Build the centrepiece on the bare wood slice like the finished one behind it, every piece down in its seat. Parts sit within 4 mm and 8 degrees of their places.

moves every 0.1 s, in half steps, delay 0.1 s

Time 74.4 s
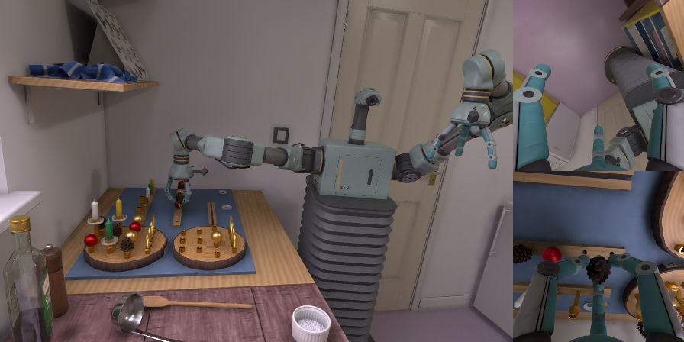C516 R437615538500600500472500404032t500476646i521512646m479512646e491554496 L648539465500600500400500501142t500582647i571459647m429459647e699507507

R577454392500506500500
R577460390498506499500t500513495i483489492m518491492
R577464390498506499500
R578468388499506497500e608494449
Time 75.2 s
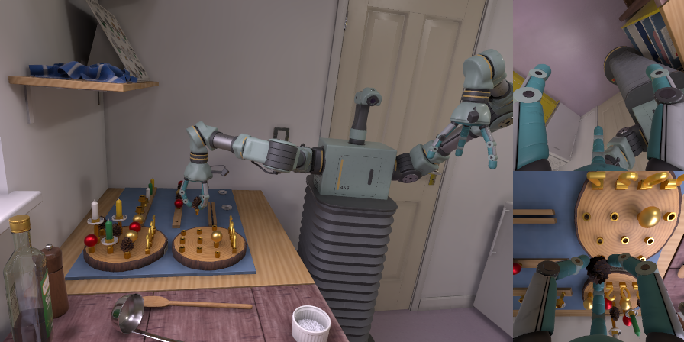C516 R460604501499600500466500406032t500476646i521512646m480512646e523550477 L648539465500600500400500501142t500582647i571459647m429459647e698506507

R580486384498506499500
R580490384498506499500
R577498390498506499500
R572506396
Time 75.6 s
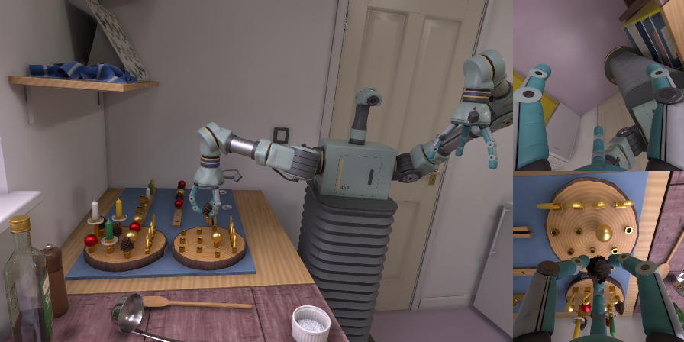C516 R472602482499600500462500407032t500476646i521512646m480512646e539553472 L648539465500600500400500501142t500582647i571459647m429459647e698506507

R560520415500504500500
R541536442
R524544467
R511544485
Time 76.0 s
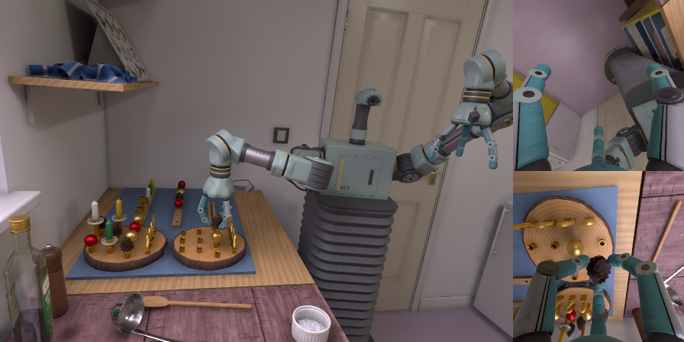C516 R481606469499600501460500408032t500476646i521512646m480512646e549560470 L648539465500600500400500501142t500582647i571459647m429459647e698506507

R503534497
R502524501498500499500
R501514503
R501508503
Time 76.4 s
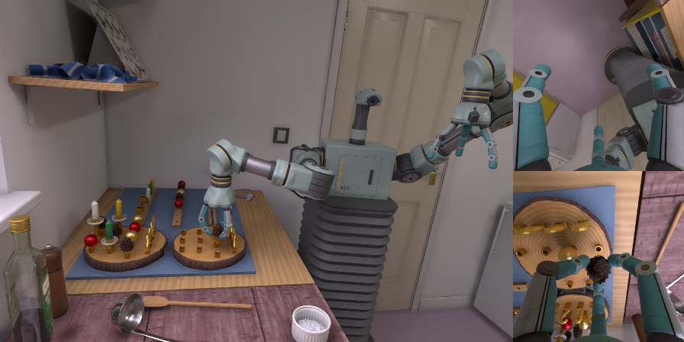C516 R481612468500600500460500408032t500476646i521512646m480512646e550566470 L648539465500600500400500501142t500582647i571459647m429459647e699506507

R501504503
hold
hold
hold
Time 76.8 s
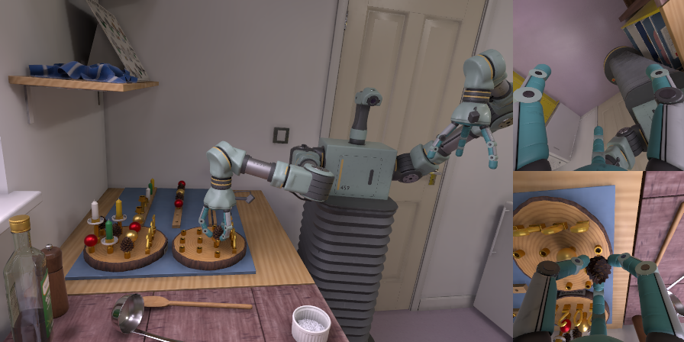C516 R481613467500600500460500408032t500476646i521512646m480512646e550567470 L648539465500600500400500501142t500582647i571459647m429459647e699506507

R500506504e500500500
R500516504e498512499
R500528504
R501534503
R501534503
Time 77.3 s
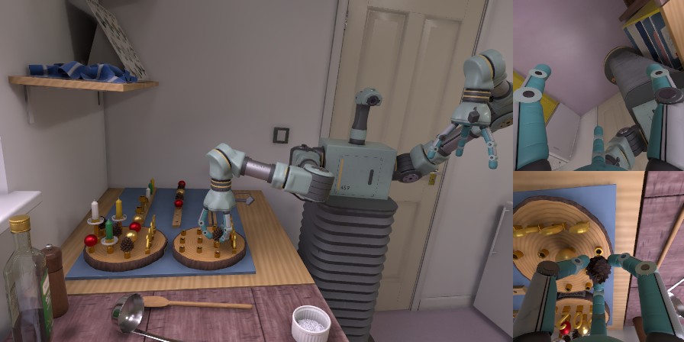C516 R481615468500600500460500408032t500476646i521512646m480512646e550568469 L648539465500600500400500501142t500582647i571459647m429459647e699506507

R501528503
hold
hold
hold
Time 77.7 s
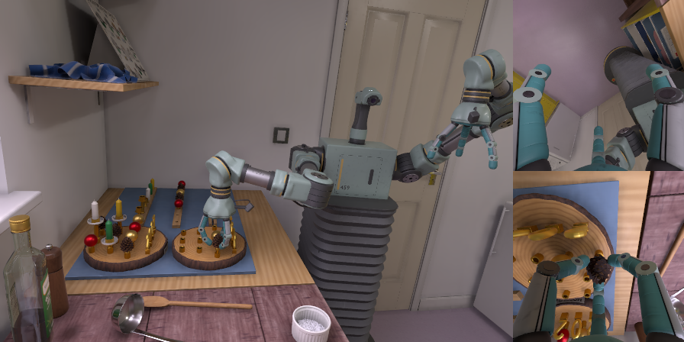C516 R481620468500600500460500408032t500476646i521512646m480512646e550572469 L648539465500600500400500501142t500582647i571459647m429459647e699506507

hold
R499502502t500510496i487492494m513494494
R499508502t500503499i495497498m505498498
R499510502t500499500i501500500m499500500
R501508503t500498500i502501500m498501500
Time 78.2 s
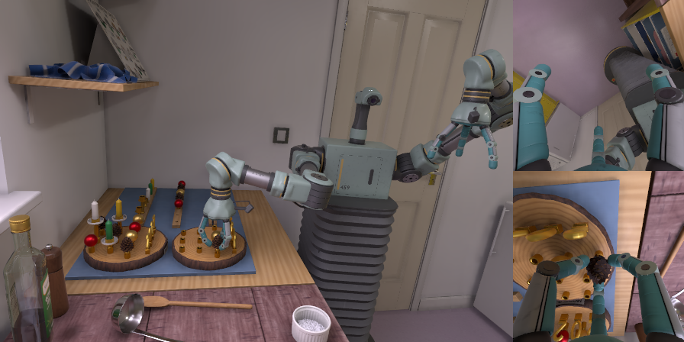C516 R481621468500600500460500408033t500476646i522512647m479512646e550573469 L648539465500600500400500501142t500582647i571459647m429459647e699506507

R501504503t500497500i502502500m497501500
R501500503t500496500i503502500m497502500
R501488503t500494500i505503500m494503500
R501472503t500495500
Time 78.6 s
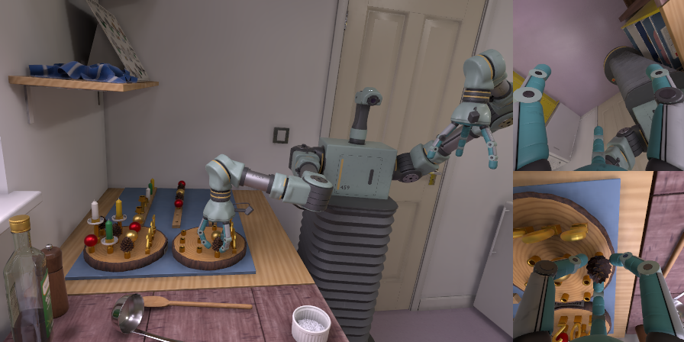C516 R481623468500600500460500408039t500472647i524514647m476514647e550575469 L648539465500600500400500501142t500582647i571459647m429459647e699506507

R502450501
R498432504
R493428515501500498500
R483434534
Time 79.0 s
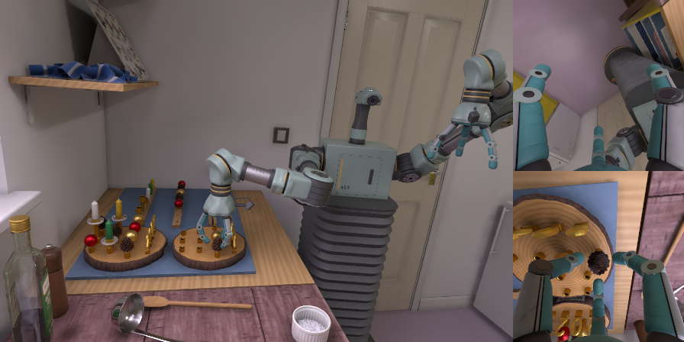C516 R481617468500600500460500408049t500467647i528516647m472516647e550570469 L648539465500600500400500501142t500582647i571459647m429459647e699506507

R466446562
R450456587
R437466608
R432474619e425452517
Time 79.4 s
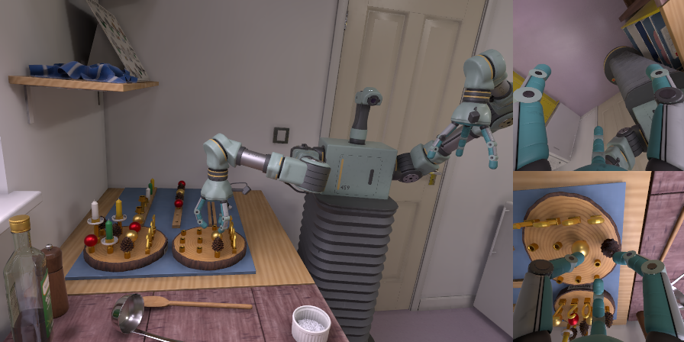C516 R477608475500600500460500408050t500467647i528516647m472516647e546560470 L648539465500600500400500501142t500582647i571459647m429459647e699506507

R429480624
R429486624
R429488624
R429492624
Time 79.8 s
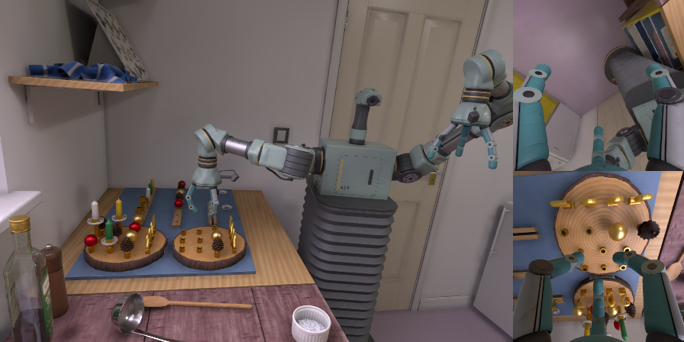C516 R467604494501600500460500408050t500467647i528516647m472516647e532552474 L648539465500600500400500501142t500582647i571459647m429459647e698506507

R431494627
R431498627
R431500627
R429502624
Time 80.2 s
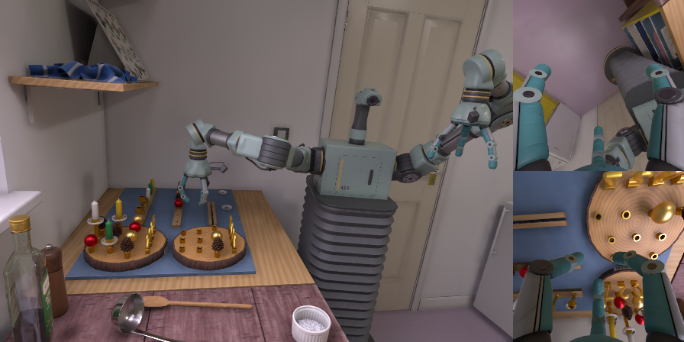C516 R456604514501600500460500408050t500467647i528516647m472516647e516548481 L648539465500600500400500501142t500582647i571459647m429459647e698506507

R429504624
R431508625
R431512625
R431516625e406502583
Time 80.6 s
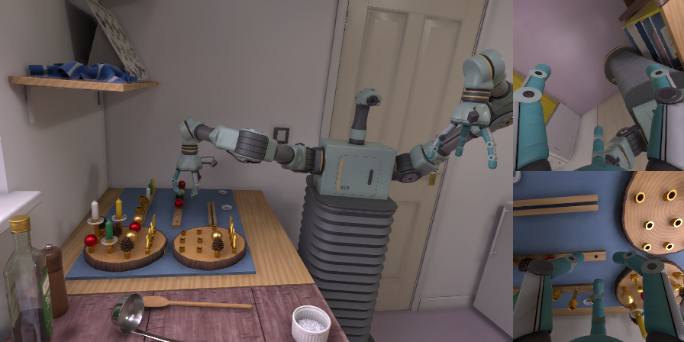C516 R444605533501600500460500408050t500467647i528516647m472516647e499546491 L648539465500600500400500501142t500582647i571459647m429459647e698506507

R432522623
R435528618
R444538602
R456544583
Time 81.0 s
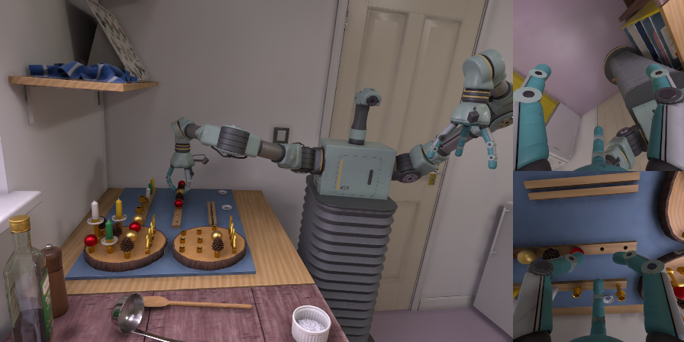C516 R434608552501600500460500408050t500467647i528516647m472516647e485547506 L648539465500600500400500501142t500582647i571459647m429459647e698507507

R472544553
R487538529
R498528510
R502518505
